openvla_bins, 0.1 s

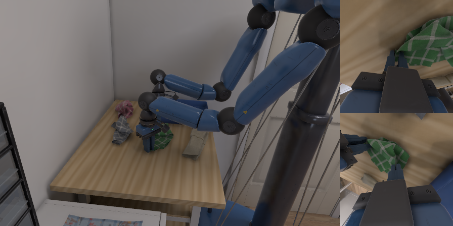R -61 55 1071, -3 99 15, -39 -15 91, 2. L -91 151 971, -2 88 47, 72 -31 62, 13. Base. Camera 583, 6 -90 -44

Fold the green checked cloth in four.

128 128 128 128 128 128 10 128 128 128 128 128 128 31 128 128 128
